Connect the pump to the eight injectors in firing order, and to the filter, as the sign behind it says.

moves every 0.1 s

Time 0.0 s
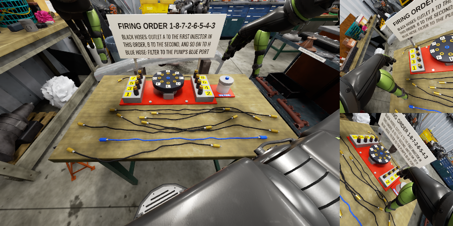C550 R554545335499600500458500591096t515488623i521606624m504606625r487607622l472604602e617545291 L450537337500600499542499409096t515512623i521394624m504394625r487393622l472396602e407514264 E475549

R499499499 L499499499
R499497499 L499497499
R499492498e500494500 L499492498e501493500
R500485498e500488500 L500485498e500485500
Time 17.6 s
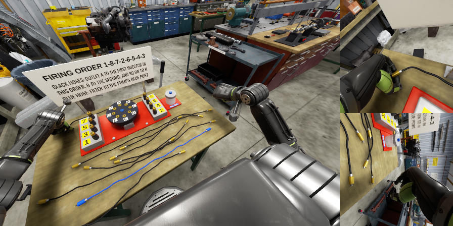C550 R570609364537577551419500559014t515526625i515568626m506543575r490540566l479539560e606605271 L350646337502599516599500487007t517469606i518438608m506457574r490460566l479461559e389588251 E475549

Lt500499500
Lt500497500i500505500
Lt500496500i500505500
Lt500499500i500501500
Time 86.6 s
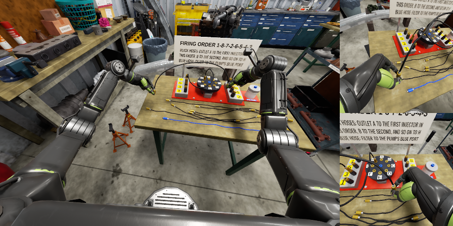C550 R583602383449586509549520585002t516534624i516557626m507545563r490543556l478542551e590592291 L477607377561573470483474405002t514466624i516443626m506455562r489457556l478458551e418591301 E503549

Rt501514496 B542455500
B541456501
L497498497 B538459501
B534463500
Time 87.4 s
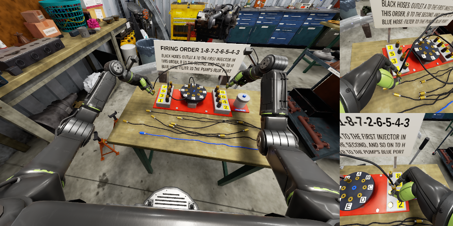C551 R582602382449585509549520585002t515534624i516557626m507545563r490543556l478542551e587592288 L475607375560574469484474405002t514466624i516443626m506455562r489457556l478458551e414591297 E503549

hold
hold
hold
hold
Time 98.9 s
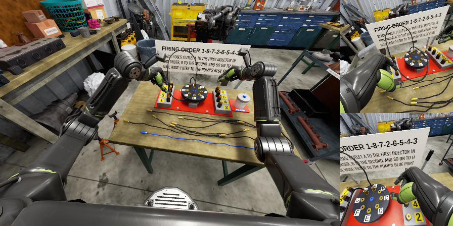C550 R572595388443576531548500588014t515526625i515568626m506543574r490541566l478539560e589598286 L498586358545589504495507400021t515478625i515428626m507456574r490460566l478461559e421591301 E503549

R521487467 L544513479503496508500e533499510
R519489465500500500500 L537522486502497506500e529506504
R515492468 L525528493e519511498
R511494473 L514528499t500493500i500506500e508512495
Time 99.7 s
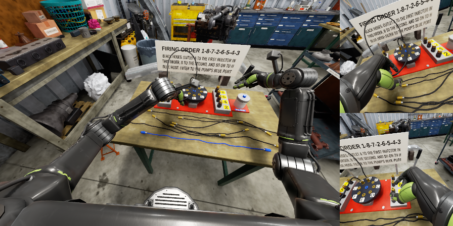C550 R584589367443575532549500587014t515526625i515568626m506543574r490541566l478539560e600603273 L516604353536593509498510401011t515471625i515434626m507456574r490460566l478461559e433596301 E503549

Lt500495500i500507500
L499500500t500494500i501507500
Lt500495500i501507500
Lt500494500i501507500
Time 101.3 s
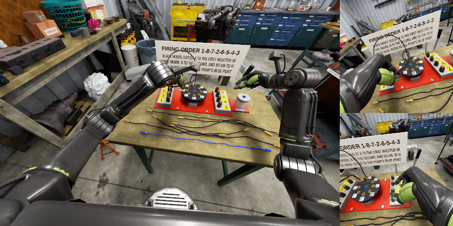C550 R584589366443575532549500587014t515526625i515568626m506543574r490541566l478539560e600603272 L516586361539590520498523403000t514459624i517449625m507456567r490459559l479460554e434589306 E503549

L498462526510500499500m500500497l500500498e503478510
L499466530510500498500t502487495i503514494r500499498e503482508
L499471533509500498500m500499498r500499498l500499499
L499474537510500498500l500499499
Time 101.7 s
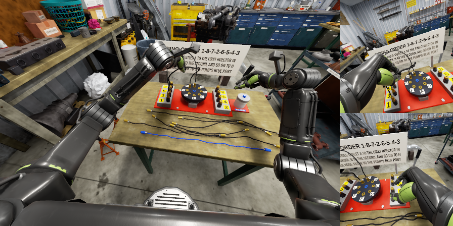C550 R584589366443575532549500587014t515526625i515568626m506543574r490541566l478539560e600603272 L516570377540585534499538407000t515459624i521450625m507455563r490458557l478459552e436580309 E503549

L499477540510499498500r500499499
L499483541510499498500l500499499
L499487542510500498500i497512495
L498493543510500498500
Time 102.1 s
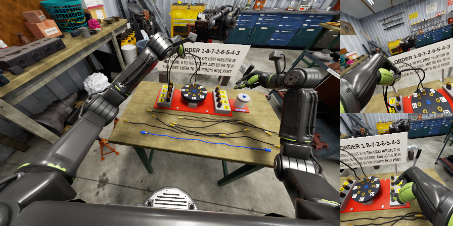C550 R584589366443575532549500587014t515526625i515568626m506543574r490541566l478539560e600603272 L516563396542578546500550414000t514458624i518449625m507455563r490458556l478458551e440575311 E503549

L499498544510500498500
L499503543510500498500e516490503
L500505537509500498500
L499506530507499499500t502489496i502513495
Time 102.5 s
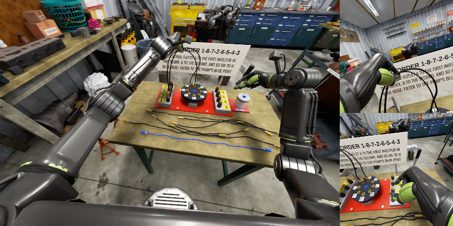C550 R584589366443576532549500587014t515526625i515568626m506543574r490541566l478539560e600603272 L516564412544572554501560420000t514458624i517449625m507455563r490457556l478458551e446571312 E503549

L499505522505499499500t502499499i501501499m500501503r500501502l500501501
L499504514504500499500t502516501i499484501m500501506r500501504l501502505
L499502506t501524501i498475501m500501510r500501506l501503507
Li498476500m500501508r500501505l501502506
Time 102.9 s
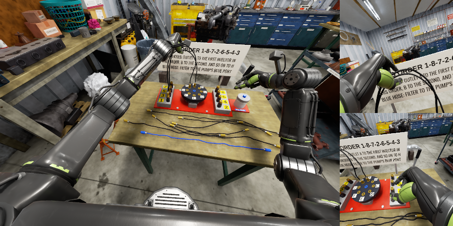C550 R584589366443575532549500587014t515526625i515568626m506543574r490541566l478539560e600603272 L516566420544568558501564423016t515475625i515432626m507456571r490459561l479461556e451569313 E503549

Lm500501504
Lt500505499m499500502r500500502l500500502
Lr500500502
hold
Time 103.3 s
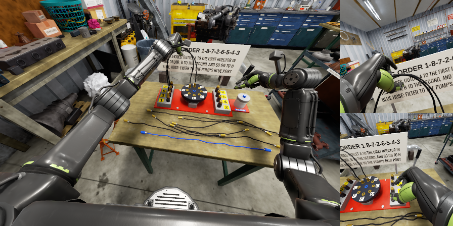C550 R584589366443575532549500587014t515526625i515568626m506543574r490541566l478539560e600603272 L516566420544568558501564424028t515483624i515423625m506457574r490459564l478461559e451569313 E503549

Lr500500502 B499499500
B494494500
Lr500501501 B484484501
B473474501
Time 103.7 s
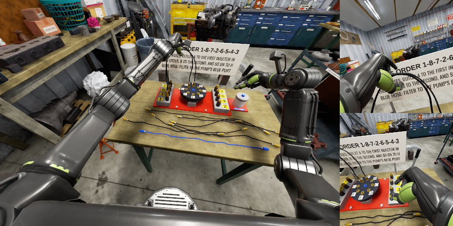C551 R585589365443576531549501587014t515526625i515568626m506543574r490541566l478539560e601603271 L517567419544568558502564423029t515483624i515423625m506457574r490460566l478461559e452569312 E503549

B464466502
B460462502
B461463502
B465467501
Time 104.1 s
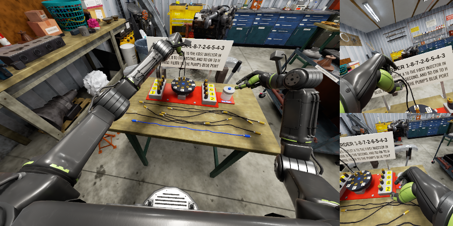C550 R584588366442575532549500587014t515526625i515568626m506543574r490541566l478539560e598603275 L516565420544568559501565424029t515484624i515423625m506457574r490460566l478461559e448569316 E503549

B474475501
B485485501
hold
hold
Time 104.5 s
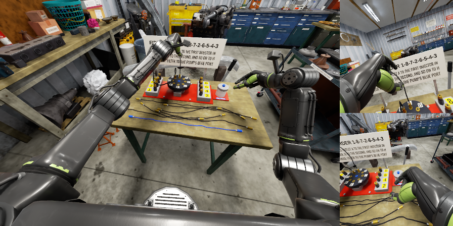C550 R583589367442575532549500587014t515526625i515568626m506543574r490541566l478539560e599603274 L515566421544568558502564424029t515484624i515423625m506457574r490460566l478461559e450569314 E503549

hold
hold
hold
hold
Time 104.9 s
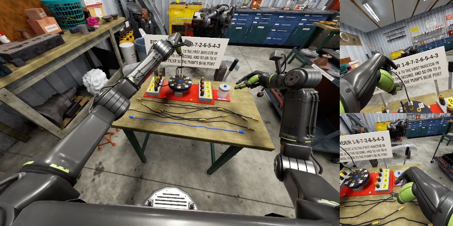C550 R584589366443575532549500587014t515526625i515568626m506543574r490541566l478539560e600603272 L516566419544568558501564424029t515484624i515423625m506457574r490460566l478461559e452569312 E503549

hold
hold
hold
hold
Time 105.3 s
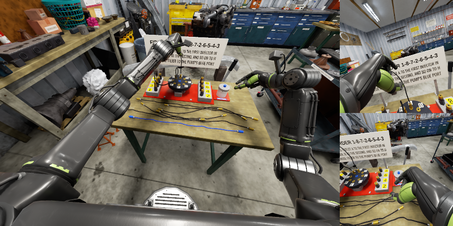C550 R584589366443576532549500587014t515526625i515568626m506543574r490541566l478539560e600603272 L516566420544568558502564423029t515484624i515423625m506457574r490460566l478461559e452569313 E503549

hold
L500498497
hold
hold
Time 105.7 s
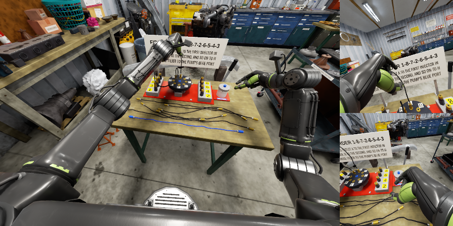C550 R584589366443575532549500587014t515526625i515568626m506543574r490541566l478539560e600603272 L516566420544568558501564424029t515484624i515423625m506457574r490460566l478461559e451569313 E503549

hold
hold
R505510498498499495500 L495510493499500504500t500498500i500503500
R513522496496498491500 L492522486498501510500t500488500i500512500
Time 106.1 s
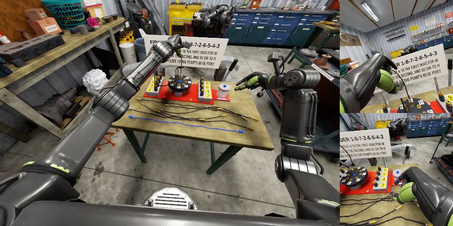C550 R586592366446579529548500588014t515526625i515568626m506543574r490541566l478539560e601603271 L515569418541571558499564423027t515483624i515424625m506457574r490460566l478461559e450570312 E503549

R518530497495497487500 L488529479497502514500i500512500
R521532498494497484500 L487530473497502516500t500489500i500513500
R522532498493498482500 L485530469497502517500t500497500i500506500
R521530499493499482500 L485528468497502517500t500497500i500504500
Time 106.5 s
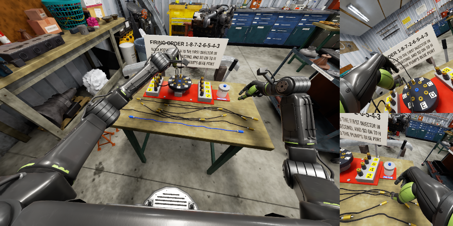C550 R596607365465592519544498590014t515526625i515568626m506543574r490541566l478539560e605602267 L509583406524581554482558421009t515471624i515437626m506457574r490460566l478461559e440578310 E503549

R519527499493500483500 L485527467497501518500t500497500e477508495
R517524499493500483500 L485526468497501518500t500499500i500503499
R515521498493501482500 L485525469497500517500t501495499i501507498m500500499r500499499
R513520498493503483500 L486524470497500516500t500498500i500500499m500500501r500500501
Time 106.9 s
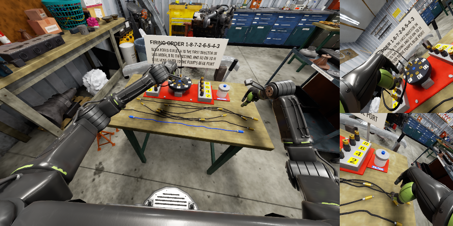C550 R604617364487599510543496590014t515526625i515568626m506543574r490541566l478539560e606601267 L503594395505586551469550419006t515469624i516441625m506457574r490460566l478461559e431582308 E503549

R511517497493504483500 L487524472497499516500i500498500r500500501
R509515497492504484500 L488525475497498516500m500500501
R508513496492505484500 L490525477497498516500
R507513496491506484500 L490526479498497516500
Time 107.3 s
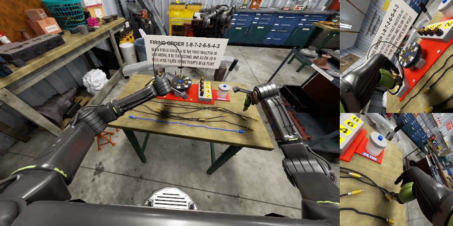C550 R610625362512599498548496588014t515526625i515568626m506543574r490541566l478539560e605600270 L498605383483587547460538417004t515467624i516439625m506456575r490460566l478461559e427585306 E503549

R505511496491506485500 L491526482498496515500e504503500
R504509495491507485500 L493527485497496514500t500501500
R502508494490507486500 L494526488497496514500
R502508494490507486500 L495527490497496514500
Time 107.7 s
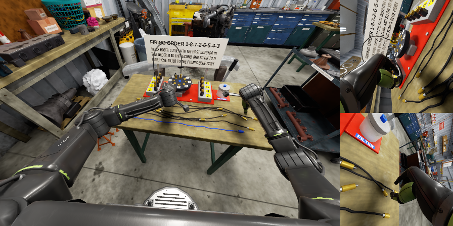C550 R613630360534592480556497583014t515526625i515568626m506543574r490541566l478539560e601599275 L493618377460581542458524413002t515465623i516439625m506456575r490460566l478461559e430587305 E503549

R501507495490508486500 L495527491497495513500t500504501
R500507494489508487500 L495527491497495513500
R499506495490507488500 L495524492497495512500t501503501i500501500m500500499r500500499
R498505495491506489500 L496521492497496511500t501500500i501506498m500500497r500500498l501500499
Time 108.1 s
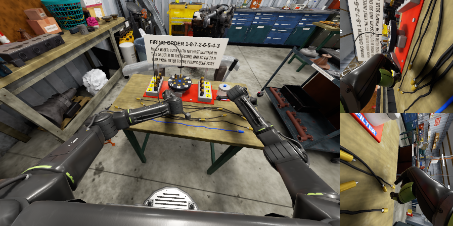C550 R614633357548579462564498577014t515526625i515568626m506543574r490541566l478539560e595598281 L491628374442573536461513409000t516456621i516438625m506456574r490460566l478461559e437590305 E503549

R498504495492505491500 L497517492497497509500t501500500i501509497r500500497l501500497
R498503496493504492500 L497514492497497508500t500506502i501507498m500500497r500500497
R498503497494504494500 L497512494497497506500i500505499m500500497r500500497
R499502498496503495500 L498511494497498505500t499511504m500500497r500500497l500500498
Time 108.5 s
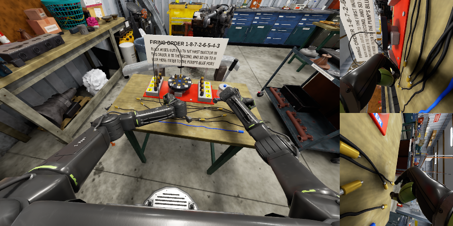C550 R614634356553569451569498573014t515526625i515568626m506543574r490541566l478539560e589597285 L490632373433567532463507407000t516449618i516439625m506456571r491460562l479461556e442591304 E503549

R499502498496503495500 L498510494497498505500t499512505i500504499m500500497r500500497l500500498
R498502497497502496500 L498509494498499504500t499514505i500504499m500500497l500499498
R498501498498502497500 L497508494498499503500t499515506i500503499r499499499
R499500498498501498500 L497507493498499502500t499516506m500500499l500499501
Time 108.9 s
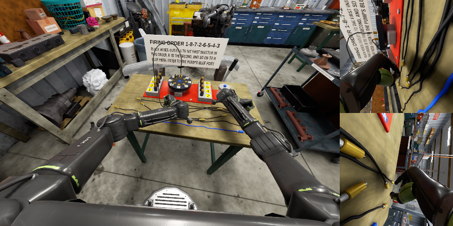C550 R614636355555564447571498570014t515526625i515568626m506543574r490541566l478539560e585597288 L490634373429564530465505406000t516448617i515438625m506456568r490460560l479460554e446592304 E503549

R498499498 Li500503500m500500501r500499501
L497505494498500501500t499518507i500503500m500500503r500500502l500500502
Li500503500r500500503l500501502
Lt499518507m500500503
Lr500500502l501500502
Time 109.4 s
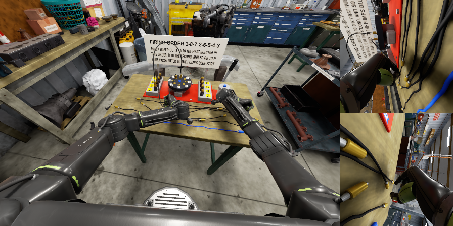C550 R613636355556564446571498571014t515526625i515568626m506543574r490541566l478539560e585597288 L490634373428563530465504406000t516447617i515436626m506456570r490460563l478460556e446592304 E503549

Lt499517507m500500502
hold
Lr500500501l500500501
R498498497
Li501505499
R499498498 Lm500500501
hold
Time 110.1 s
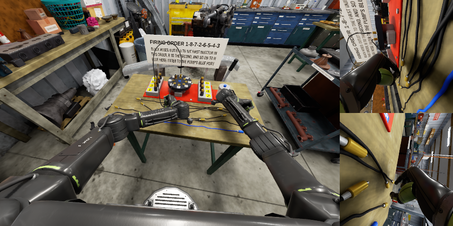C550 R613636355555564446571498571014t515526625i515568626m506543574r490541566l478539560e585597288 L490634373428563530465504406000t516447618i515436626m506456572r490460565l479460558e446592304 E503549

L497503498
L498502504
L501498511498500500500e511491504
L504493517
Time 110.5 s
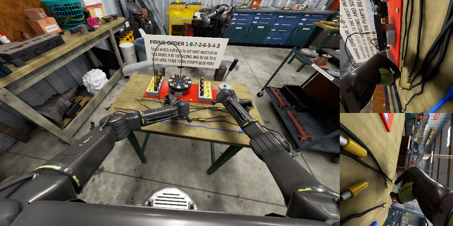C550 R613636355556564446571498571014t515526625i515568626m506543574r490541566l478539560e585597288 L491634376428563529465503406000t516450620i516440625m506456573r490460565l479460558e449590305 E503549

L507485520
L511478520t500507502
L514471516t500506500i499498500m500500501r500500501l500501501e521475507
L515468509t500505500e518473507
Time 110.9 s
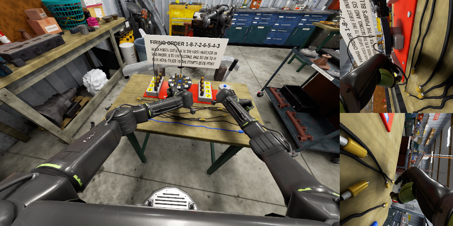C550 R614636355555564446571498571014t515526625i515568626m506543574r490541566l478539560e585597289 L496626384428563528465502406000t515464624i516441625m506456573r490460565l479461559e457583308 E503549

L512472504r500500501
L505486500i500499500
hold
hold
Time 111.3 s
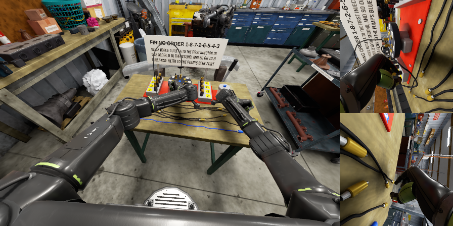C550 R613636355555564446571498571014t515526625i515568626m506543574r490541566l478539560e585597289 L499619386428564528465502406005t515468624i516439625m506456574r490460566l478461559e460578309 E503549

L499496501
L501492504501500500500
L506481503
L510471500e510478503
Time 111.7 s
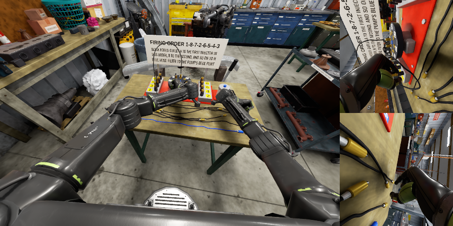C550 R614636355556564446571498571014t515526625i515568626m506543574r490541566l478539560e585597289 L500616387428563529465503406005t515468624i516439625m506456574r490460566l478461559e462576309 E503549

L511464498e510474504
L509464498e511479502
L507468497e509484501
L505472497e506485500
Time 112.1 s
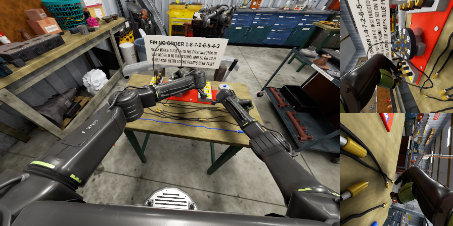C550 R613636355555564446571498571014t515526625i515568626m506543574r490541566l478539560e585597289 L504603387428563529465503406005t515468624i516439625m506456574r490460566l478461559e465567311 E503549

L503478498e506486500
L502482498e504485500
L501487498e505489500
L500490498e505493500
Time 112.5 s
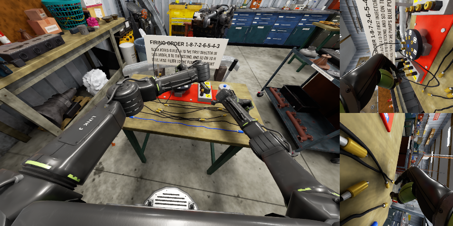C550 R613636355556564446571498571014t515526625i515568626m506543574r490541566l478539560e585597289 L506594387428563529465503406005t515468624i516439625m506456574r490460566l478461559e466561311 E503549

L500493498
hold
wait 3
L498499499
L497499499
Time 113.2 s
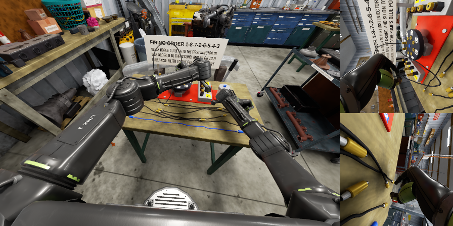C550 R613636355555564446571498571014t515526625i515568626m506543574r490541566l478539560e585597289 L507592387428563529465503406005t515468624i516439625m506456574r490460566l478461559e466560311 E503549

hold
L498499498
hold
hold
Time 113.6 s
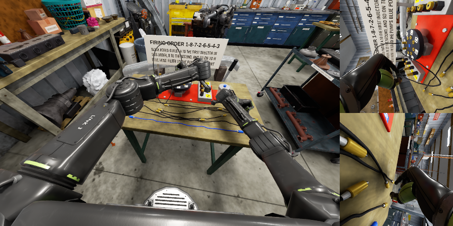C550 R613636355555564446571498571014t515526625i515568626m506543574r490541566l478539560e585597289 L506592387428563529465503406005t515468624i516439625m506456574r490460566l478461559e466560311 E503549

R500502499500502500500
R500506500500504500500
R500507500500505500500
R499506500501505500500
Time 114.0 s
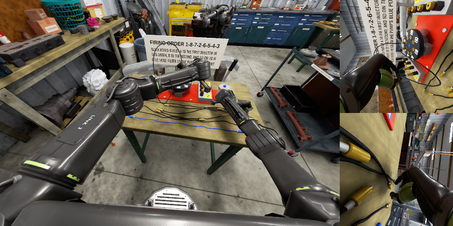C550 R614639355553563443574498567014t515526625i515568626m506543574r490541566l478539560e582596291 L506592387428563529465503406005t515468624i516439625m506456574r490460566l478461559e466560311 E503549

R500505500
R499505499500502500500
R499505498
R499504499
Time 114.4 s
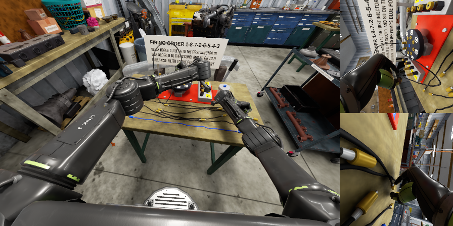C550 R614642355550563442577498564014t515526625i515568626m506543574r490541566l478539560e579595293 L506592387428563529465503406005t515468624i516439625m506456574r490460566l478461559e466560311 E503549

R499503499
R499502499
hold
hold
